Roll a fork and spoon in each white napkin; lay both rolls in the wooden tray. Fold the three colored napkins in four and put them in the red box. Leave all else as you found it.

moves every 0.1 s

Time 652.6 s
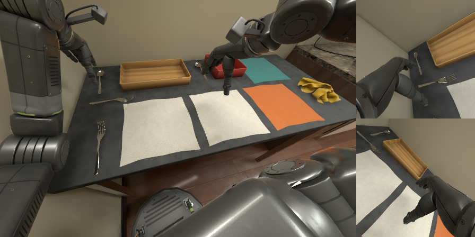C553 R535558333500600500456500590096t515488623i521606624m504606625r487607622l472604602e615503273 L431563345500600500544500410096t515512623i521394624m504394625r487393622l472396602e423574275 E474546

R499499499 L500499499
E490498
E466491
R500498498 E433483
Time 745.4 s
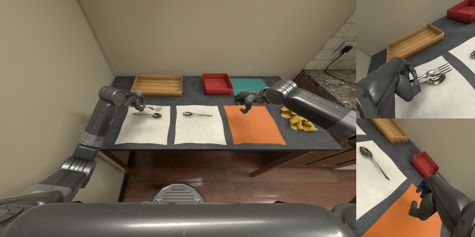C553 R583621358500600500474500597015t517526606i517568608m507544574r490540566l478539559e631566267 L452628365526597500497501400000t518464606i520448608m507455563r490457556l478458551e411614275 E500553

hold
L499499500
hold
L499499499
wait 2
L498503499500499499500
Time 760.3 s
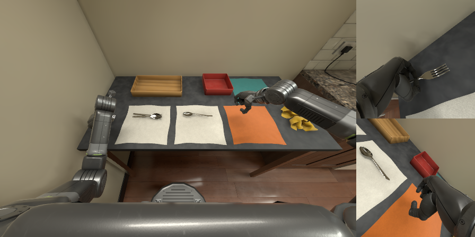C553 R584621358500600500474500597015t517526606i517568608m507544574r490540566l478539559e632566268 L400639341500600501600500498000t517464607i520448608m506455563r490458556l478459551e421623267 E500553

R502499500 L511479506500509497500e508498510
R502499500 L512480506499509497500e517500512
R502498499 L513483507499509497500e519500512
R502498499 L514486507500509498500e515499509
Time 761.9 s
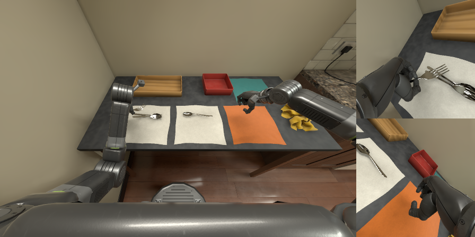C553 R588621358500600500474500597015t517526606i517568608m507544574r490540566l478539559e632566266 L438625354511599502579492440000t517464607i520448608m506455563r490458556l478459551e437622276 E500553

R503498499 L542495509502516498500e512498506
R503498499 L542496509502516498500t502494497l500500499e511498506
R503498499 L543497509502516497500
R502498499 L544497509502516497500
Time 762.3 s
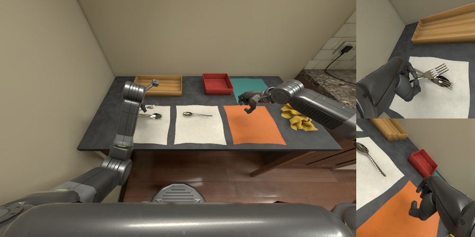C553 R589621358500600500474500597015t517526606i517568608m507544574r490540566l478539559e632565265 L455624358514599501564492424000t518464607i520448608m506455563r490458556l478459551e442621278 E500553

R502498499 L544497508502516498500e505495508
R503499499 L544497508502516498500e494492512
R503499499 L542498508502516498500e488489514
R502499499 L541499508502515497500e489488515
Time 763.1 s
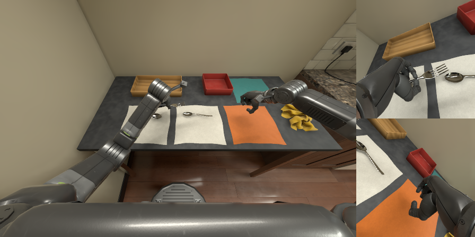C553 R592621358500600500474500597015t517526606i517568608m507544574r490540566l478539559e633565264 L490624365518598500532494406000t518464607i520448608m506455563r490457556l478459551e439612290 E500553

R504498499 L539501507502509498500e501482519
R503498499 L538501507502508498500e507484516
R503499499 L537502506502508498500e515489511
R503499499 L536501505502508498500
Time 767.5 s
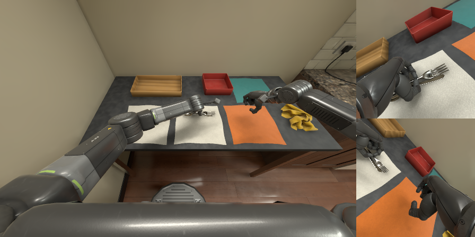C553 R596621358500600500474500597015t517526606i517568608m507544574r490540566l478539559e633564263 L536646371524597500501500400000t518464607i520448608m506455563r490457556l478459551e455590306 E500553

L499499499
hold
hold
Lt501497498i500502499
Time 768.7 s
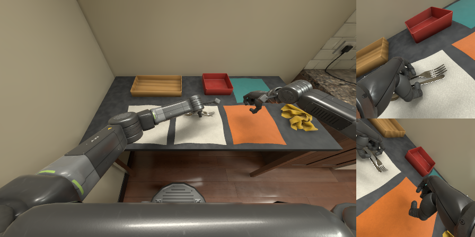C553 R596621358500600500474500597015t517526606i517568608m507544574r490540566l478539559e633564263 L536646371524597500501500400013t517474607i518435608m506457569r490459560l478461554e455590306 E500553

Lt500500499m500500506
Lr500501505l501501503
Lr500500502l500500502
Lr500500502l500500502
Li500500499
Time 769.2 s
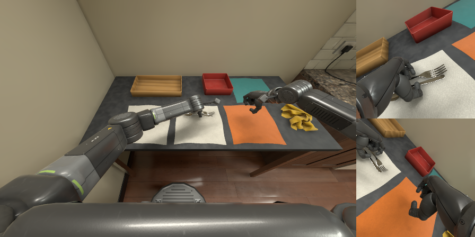C553 R596621358500600500474500597015t517526606i517568608m507544574r490540566l478539559e633564263 L536646371524597500501500400013t518473606i517433608m506457574r490459566l478461559e455590306 E500553

hold
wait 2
L499493499
L498487499e497491505
L498483499e496486507
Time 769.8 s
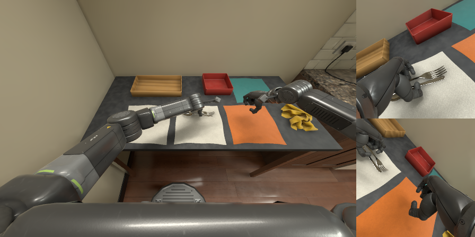C553 R596621358500600500474500597015t517526606i517568608m507544574r490540566l478539559e633564263 L536644371524597500501500400013t518473606i517433607m506457574r490459566l478461559e454589307 E500553

L498484499e496486507
L498484499e497487506
L498485499e497488505
L498489499e499491504
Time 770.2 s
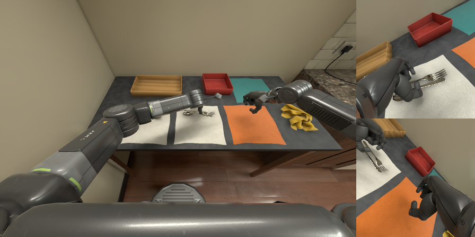C553 R596621358500600500474500597015t517526606i517568608m507544574r490540566l478539559e633564263 L535638371524597500501500400013t518473606i517433607m506457574r490459566l478461559e452584310 E500553

hold
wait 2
Li500499501
Lt500503504i499496506m500500504r500501501
Lt500512514i499484515m499497521r500504511l501502505
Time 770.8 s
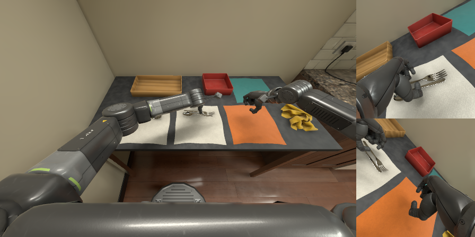C553 R596621358500600500474500597015t517526606i517568608m507544574r490540566l478539559e633564263 L535637371524597500501500400017t518475609i517430612m506457577r490460567l478461559e452583310 E500553

Lt499526517i501471516m498476542r498489540l501499526
Lt500530512i503469508m498445544r497460552l497476546
Lt499524503i505481501m499448527r498435538l492441538
Lt498512499i503492499m500463507r500453515l493439514
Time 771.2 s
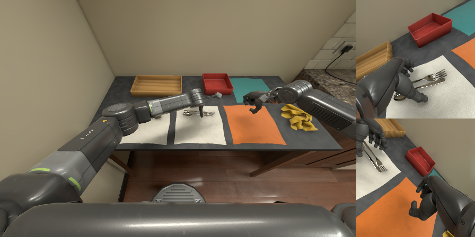C553 R596621358500600500474500597015t517526606i517568608m507544574r490540566l478539559e633564263 L535637371524597500501500400088t517506624i519396625m504410626r487423622l475436608e452583310 E500553

Lt498507499m500484500r501476500l496465497
Lr500488498l500488495
Ll500494497
hold
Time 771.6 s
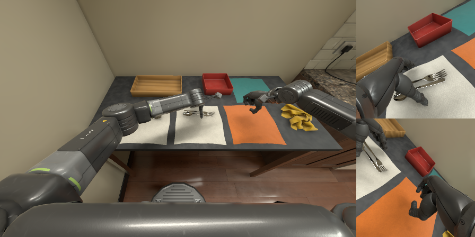C553 R596621358500600500474500597015t517526606i517568608m507544574r490540566l478539559e633564263 L535637371524597500501500400096t515513623i521394624m504394626r488394622l472399604e452583310 E500553

Rt501497504i500504505m499500504
Rt501488514i500515515m499503521r500498512l501498506
Rt500475517i501528516m498525542r499508537l501500525
Rt500470512i503530508m498548543r497542553l497524545
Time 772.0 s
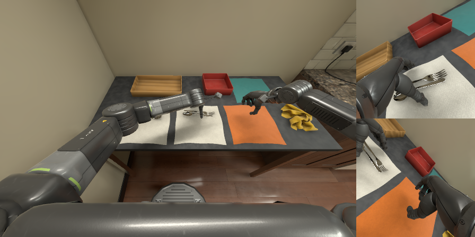C553 R596621358500600500474500597053t518507623i517593625m504557609r489542595l480537578e633564263 L535637371524597500501500400096t515513623i521394624m504394626r488393621l472396602e452583310 E500553

Rt499475503i504519501m499556526r498565539l492558537
Rt498487499i503508499m500533508r499548516l493561514
Rt498495498m500518500r500523500l496536497
Rr500511498l500512496
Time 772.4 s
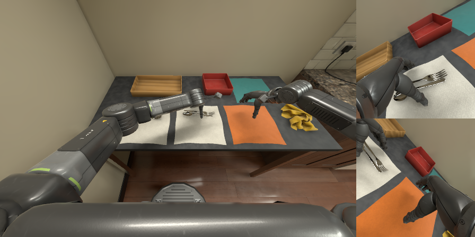C553 R596621358500600500474500597096t516489623i521606624m504604625r488600623l472600605e633564263 L535637371524597500501500400096t515513623i521394624m504394626r488393621l472396602e452583310 E500553

Rl501504498
Rr500505499l500504498
hold
hold
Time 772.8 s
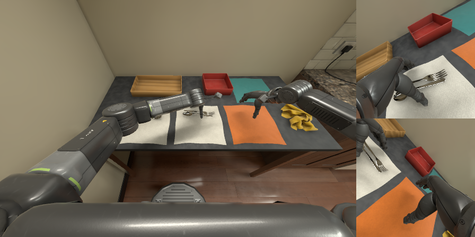C553 R596621358500600500474500597096t515488623i521606624m504606625r487606622l472604602e633564263 L535637371524597500501500400096t515513623i521394624m504394626r488393621l472396602e452583310 E500553

hold
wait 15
R494499503t500508502i500498501m500497501r500498500l500498501 L495497500500501501500t500494502i500502501m500502500r500503500l500502501
R489499506t500514502i500493501m500491500r500492500l501494503 L490495502t500488502i500507501m500507500r500508500l501506503
R485500509500501500500t500517501i500489501m500488500r500488500l501492504 L487493504500502502500t500485501i500511501m500511500r500512500l501508504
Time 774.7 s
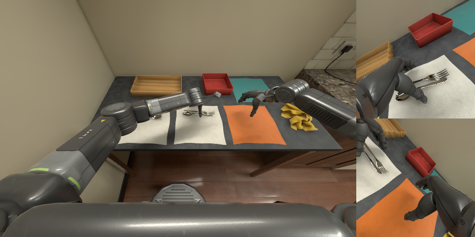C553 R594621359500600500474500597092t515495624i521602625m504602625r487603622l472602604e632565264 L534636371523597500500500400095t515507624i521398625m504397626r488397622l472398604e451583311 E500553

R485500509t500513500i500487500m500489500r500489500 L486494504500502502500i500513500m500511500r500512500
R484501509t500511500i500489500m500488500r500488500l500495503 L486494503501502503500t500494500i500511500m500511500r500512500l500506503
R484502509500501500500t500512500i500489500m500488500r500488500l500493503 L485494503501502503500i500511500m500512500r500512500l500507503
R483504510t500515500i500488500m500488500r500488500l500491503 L484494504501502503500t500498498i500512500m500512500r500512500l500509502
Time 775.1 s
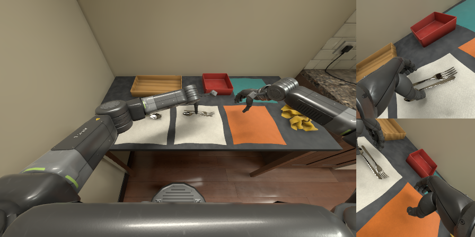C553 R587622363500600500476500597055t515515624i521584626m504584625r488585622l472591609e630567269 L528634373519598500497501400066t515496625i521416626m504414626r488415622l472409609e447581311 E500553

R482504510500501500500i500489500m500488500r500488500l500488501 L484495504500502503500t500492500i500511500m500512500r500512500l500511501
R480505511500501499500t500502500i500488500m500488500r500488500l500489500 L484497504500502504500t500489500i500512500m500512500r500512500l500512500
R480506512500502499500t500501500i500495500m500495500r500495500l500490499 L483497505500503504500t500489500i500505500m500506500r500505500l500511500
R479507512t500498500i500499500m500500499r500496500l500496500 L483497505501503504500t500490500i500504500m500506500r500504500l500505500
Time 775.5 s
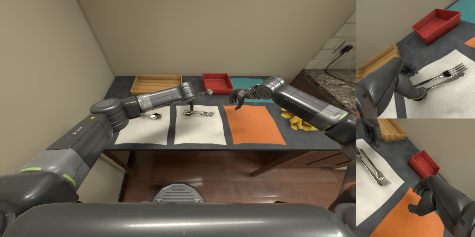C553 R580625368500600500477500597037t515521625i521573626m504573625r488573622l472577609e626570276 L521633375514599500493501400042t515484625i521428626m504427626r488427622l472424609e444580312 E500553

R479508511501501500500t500505499i500498499m500500499l500495500 L482497505501503504500t500501500i500502500m500502500l500504500
R479509511501501500500t500501500i500497500m500498500l500497500 L483498504500503504500t500497499i500505499m500504499e493493502
R480509510t500501500i500498500m500500501 L484499504500502504500t500496500i501501500m500501500
R481509510500502500500t500505499i500497500m500499500l500499500 L485501504500502504500t500496500i500501500m500501500
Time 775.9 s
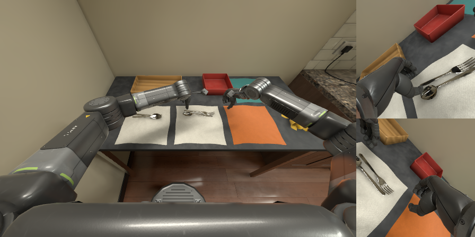C553 R573629373500600500479500598034t515523624i521570625m504572625r488571622l472573609e621574282 L515634377508600500490501401034t515479624i521431625m504430625r488429622l472427609e440578312 E500553

R482511510t500501500i500499500 L486503504500502503500t500493499i500502500m500501500
R483512509t500504500i500498500m500498500 L487504504500503503500t500499500i500499500m500500499
R484512508500501500500t499498500i500501500 L487506504501503503500t500499500m500499500
R485512507t500498500 L489508503
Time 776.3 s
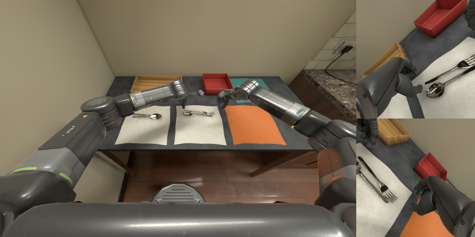C553 R566634377500600500480500598030t515525624i521569625m504571625r488571622l472573609e615577287 L510636379504600500486501401032t515477624i521430625m504430625r488429622l472427609e438578312 E500553

R486511506501501500500 L490508502500502502500
R488511505501501500500e490504509 L491508501500502502500
R489511505 L492508501500502502500
R490511504500501500500 L493508501500501502500
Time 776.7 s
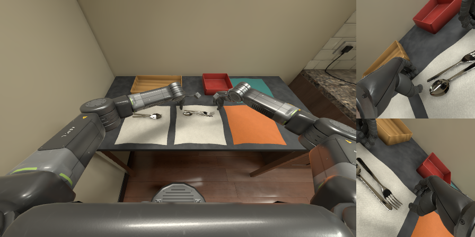C553 R563638379500600500481500598032t515524624i521570625m504570625r488571622l472573609e611579290 L507639380502600500484500401032t515477624i521430625m504429625r488429622l472427609e437579311 E500553

R490509504 L494507502500501502500
R494506502 L496504501
hold
hold
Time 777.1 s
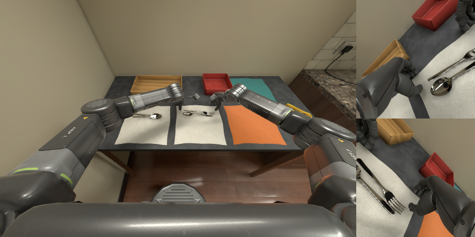C553 R560641380500600500482500598032t515524624i521570625m504570625r488571622l472573609e609581291 L506641381500600500483500401032t515477624i521430625m504429625r488429622l472427609e437579311 E500553

R499498498
hold
hold
hold
R499502499 L499502498
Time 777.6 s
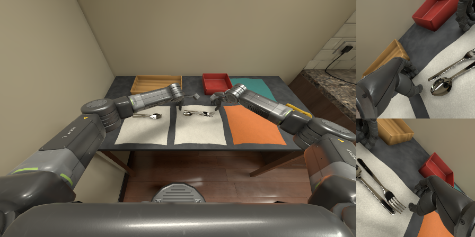C553 R560641380500600500482500598032t515524624i521570625m504570625r488571622l472573609e609581291 L506641381500600500483500401032t515477624i521430625m504429625r488429622l472427609e437579311 E500553

R499505499 L499505498
R499507498 L499508497
R500506498 L499507498
hold
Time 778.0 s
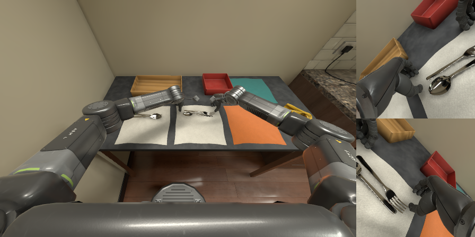C553 R560644380500600500482500598032t515524624i521570625m504570625r488571622l472573609e608582291 L506644380500600500483500401032t515477624i521430625m504429625r488429622l472427609e437581311 E500553

L499501498
hold
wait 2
R499499499 L499499499
R499501499 L499501499
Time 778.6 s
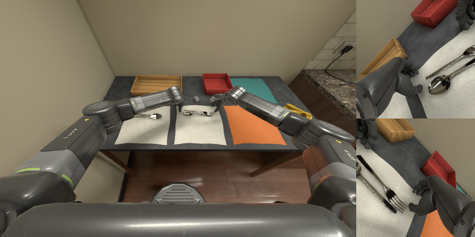C553 R560644380500600500482500598032t515524624i521570625m504570625r488571622l472573609e608582291 L506645380500600500483500401032t515477624i521430625m504429625r488429622l472427609e437581310 E500553

R499502499 L499502499
R499502499 L500502499
R499502499 L500502499
R499502499 L499503499
